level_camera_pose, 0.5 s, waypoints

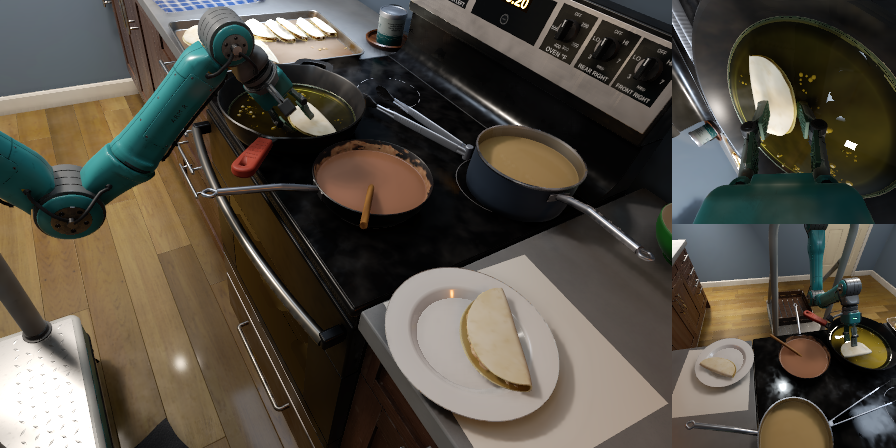R -34 488 799, 50 80 32, -68 59 -43, 38. Camera 1436, 6 70 72, 100 -9 0
R492622450550580532432559457038

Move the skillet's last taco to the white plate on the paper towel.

R496622452550580532432560457000
